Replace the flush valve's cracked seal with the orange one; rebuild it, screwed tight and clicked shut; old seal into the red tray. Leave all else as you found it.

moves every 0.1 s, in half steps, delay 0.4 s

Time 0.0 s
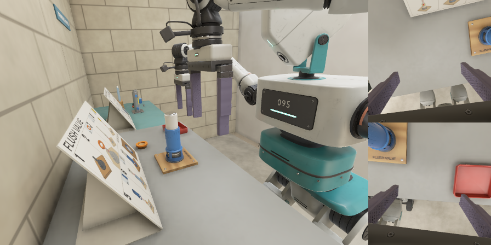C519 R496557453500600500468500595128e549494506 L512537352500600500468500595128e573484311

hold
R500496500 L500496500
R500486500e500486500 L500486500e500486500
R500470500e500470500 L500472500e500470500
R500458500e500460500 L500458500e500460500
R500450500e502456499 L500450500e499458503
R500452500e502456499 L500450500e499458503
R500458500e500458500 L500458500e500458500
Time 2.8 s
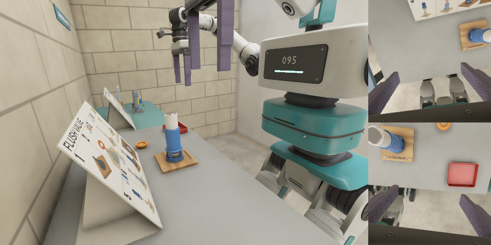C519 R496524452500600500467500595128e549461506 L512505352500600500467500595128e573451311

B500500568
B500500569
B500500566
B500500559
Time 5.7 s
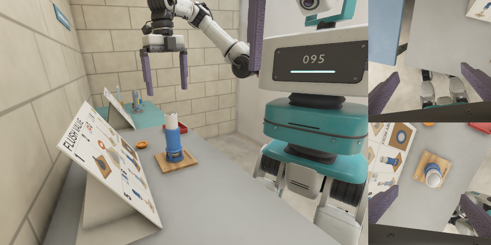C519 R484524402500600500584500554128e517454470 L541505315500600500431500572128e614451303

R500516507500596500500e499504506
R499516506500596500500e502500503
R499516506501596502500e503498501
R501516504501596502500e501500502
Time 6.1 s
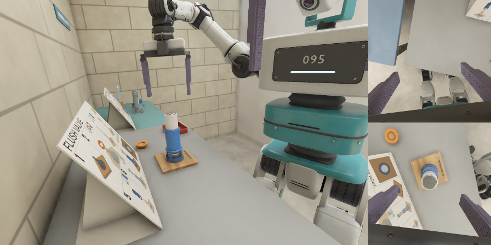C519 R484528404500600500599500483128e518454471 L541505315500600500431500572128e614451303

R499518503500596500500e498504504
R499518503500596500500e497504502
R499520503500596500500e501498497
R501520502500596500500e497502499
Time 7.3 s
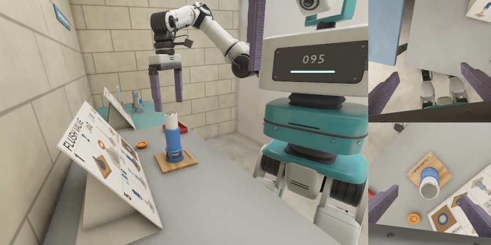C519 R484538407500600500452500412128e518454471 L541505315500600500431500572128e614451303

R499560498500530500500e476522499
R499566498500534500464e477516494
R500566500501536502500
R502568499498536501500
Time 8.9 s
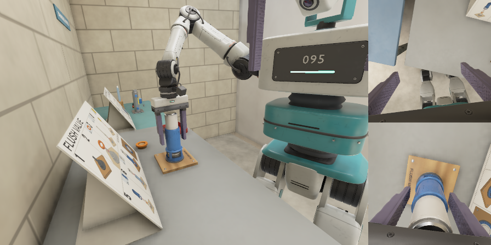C519 R484573406500600500410500457079e507459461 L541505315500600500431500572128e614451303

R501500502500500500490
R501500502502500499490
R501500502502500499490
hold
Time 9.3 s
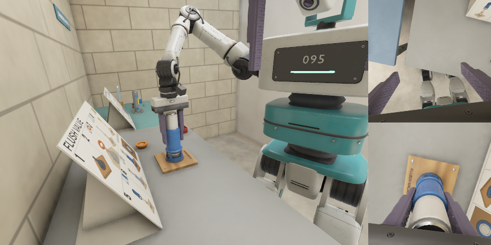C519 R484573406500600500410500457056e507459461 L541505315500600500431500572128e614451303

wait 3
R500500500500454500500
R500500500500408500500
R500498500500390500500
R500498500501388502500
R500498500501390502500
R499498498500390500500
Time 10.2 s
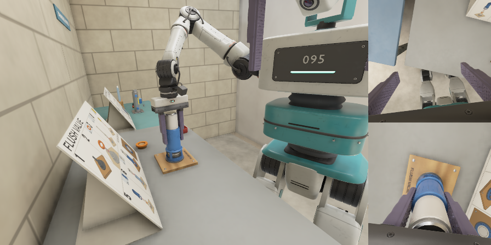C519 R484573406500600500416500446056e506460463 L541505315500600500431500572128e614451303

R499498498500390500500
R499498498500390500500
R499498498500392500500
R499498498500392500500
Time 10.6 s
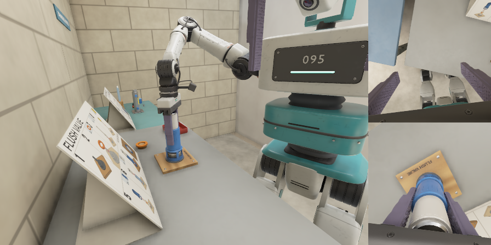C519 R484572406500600500484500401056e504468469 L541505315500600500431500572128e614451303

R501498497500390500500
R499498496500390500500
R499498496500390500500
R501498494500390500500
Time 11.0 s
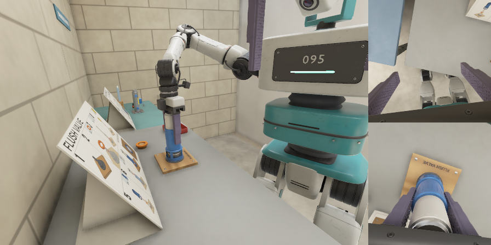C519 R484572407500600500562500422056e502474473 L541505315500600500431500572128e614451303

R502498496500390500500
R502498496500390500500
R502498496500392500500
R502498496500392500500
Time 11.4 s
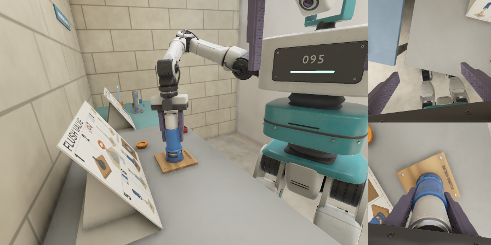C519 R484572407500600500600500493056e501479475 L541505315500600500431500572128e614451303

R504498495500390500500
R505498497500390500500
R505498497500390500500
R505498497500390500500
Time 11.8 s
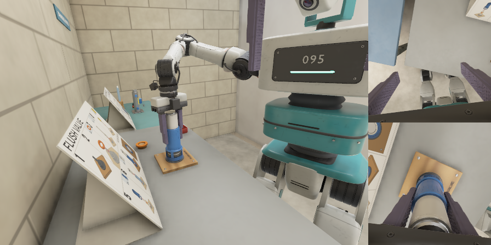C519 R484572407500600500572500569056e501483477 L541505315500600500431500572128e614451303

R503498498500390500500
R504498499500398500511
R504498499500436500500
hold
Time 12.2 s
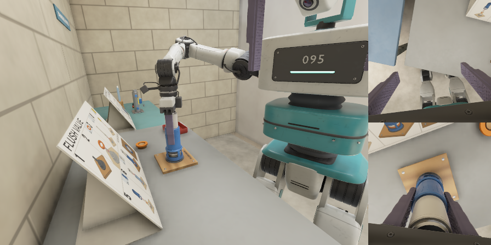C519 R484572407500600500498500600056e500485477 L540505315500600500431500572128e614451303

hold
R502500499500500500500
hold
R499500498500508500500
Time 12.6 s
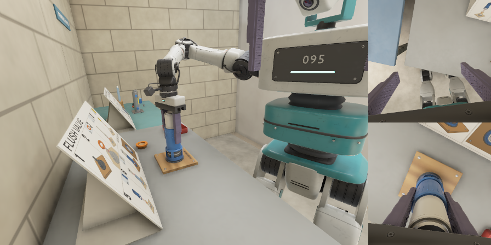C519 R484572406500600500435500576056e500487478 L541505315500600500431500572128e614451303

R500500500500548500500e499502498
R500500500500588500500
R500500500500606500500
R500500500500608500500
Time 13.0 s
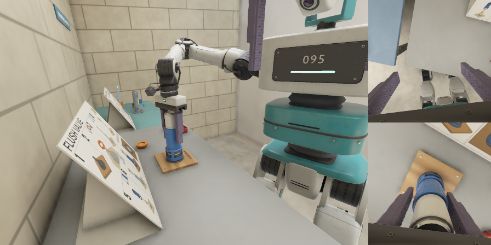C519 R484572406500600500433500575067e500486478 L541505315500600500431500572128e614451303

R500500500500610500500
R500500500500610500500
R500500500500610500500
R500500500500608500500e502494499
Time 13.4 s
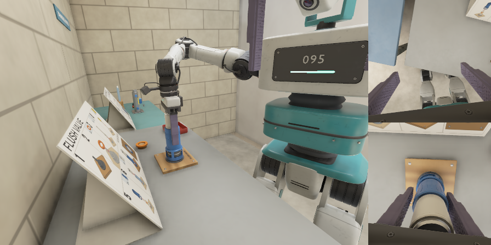C519 R484572406500600500483500598067e500485477 L541505315500600500431500572128e614451303

R500500500498608501500
R500500500498610501500
R500500500500610500500
R500500500500610500500
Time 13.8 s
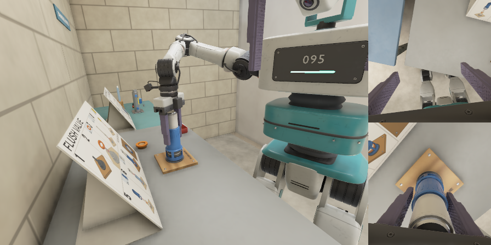C519 R484572406500600500561500579067e501482476 L541505315500600500431500572128e614451303

R500500500500608500500
R500500500500608500500
R500500500500610500500
R500498500500610500500
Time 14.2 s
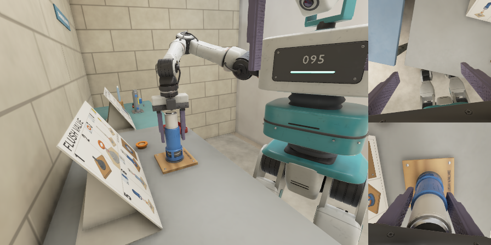C519 R484572406500600500600500508067e501480475 L541505315500600500431500572128e614451303

R500500500500608500500
R499500498501608502500
R500500500500610500500
R500500500500610500500
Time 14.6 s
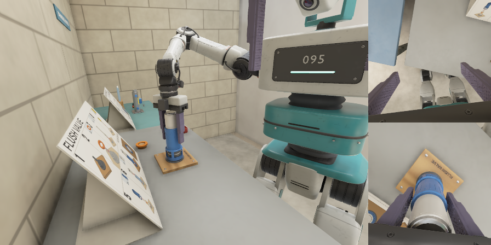C519 R484572406500600500573500432067e502475473 L541505315500600500431500572128e614451303

R500500500500610500500
R500500500501608502500
R500498500501608502500
R503500501500602500500
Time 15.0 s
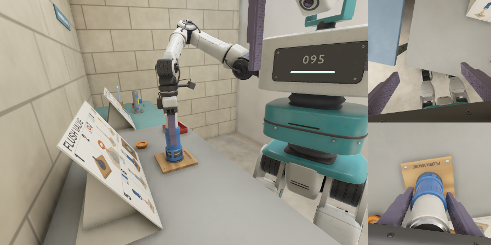C519 R484572406500600500499500400067e504469470 L541505315500600500431500572128e614451303

R500500500498564501500
R500500500
R500500500500502500500
R500500500500500500460
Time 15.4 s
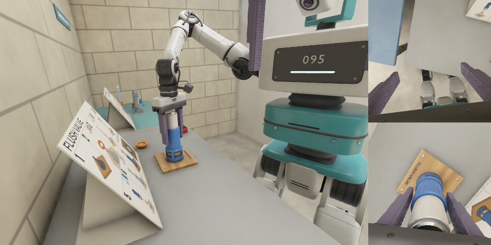C519 R484572406500600501425500433067e506461464 L541505315500600500431500572128e614451303

R500500500500500500460
R500500500500498500460
hold
hold
R500500500500500500460
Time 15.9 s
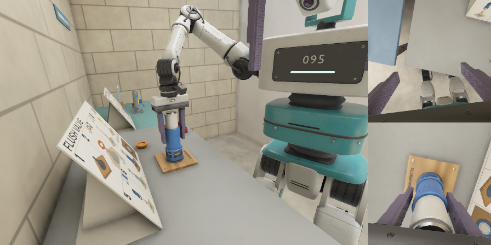C519 R484572406500600500409500458067e507459462 L541505315500600500431500572128e614451303

R500500500500500500490
R500500500500500500490
R500500500500500500490
hold
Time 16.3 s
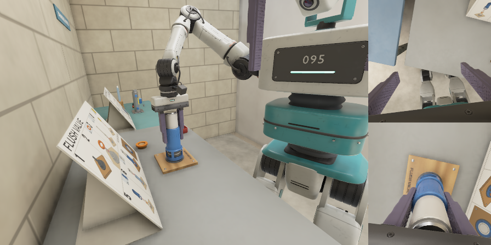C519 R484572406500600500410500457056e507459462 L541505315500600500431500572128e614451303

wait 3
R500500500500454500500
R500498500502408499500
R500498500502392499500
R500498500502392499500
R500498500502392499500
R500498500502390499500
R499498498502390499500
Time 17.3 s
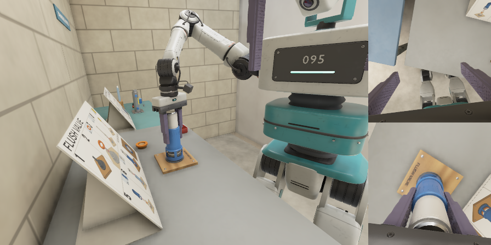C519 R484572406499600500437500422056e506462465 L541505315500600500431500572128e614451303

R499498498502390499500
R499496498502392499500
R501496497502392499500
R501496497502390499500
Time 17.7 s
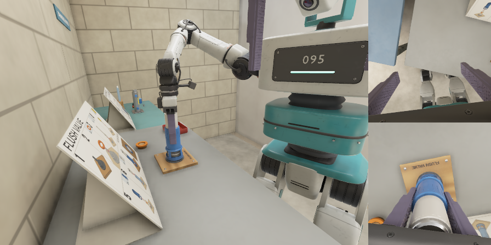C519 R484572407500600500515500401056e504469471 L541505315500600500431500572128e614451303

R501496497502390499500
R501496497503390501500
R501496497503390501500
R502496496501392502500
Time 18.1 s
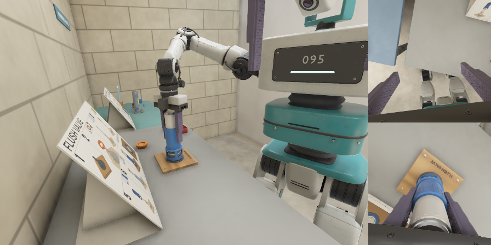C519 R484571407500600499583500444056e502476474 L541505315500600500431500572128e614451303

R502496496501392502500
R502496496501390502500
R502494496501390502500
R502494496500390500500
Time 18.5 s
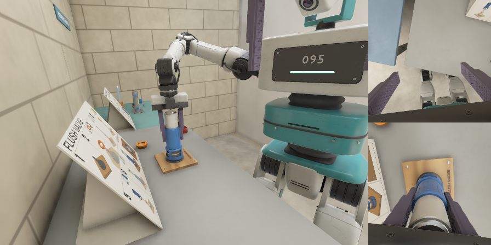C519 R484571407500600499597500524056e501481476 L540505315500600500431500572128e614451303

R502494496500390500500
R503494498500390500500
R503494498500390500500
R503494498500390500500
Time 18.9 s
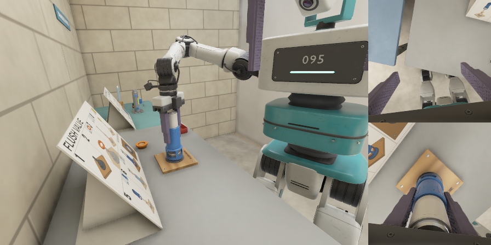C519 R484571407500600500548500588056e501484477 L540505315500600500431500572128e614451303

R503494498500398500504
R502496499500438500500
R500496500500478500500
hold
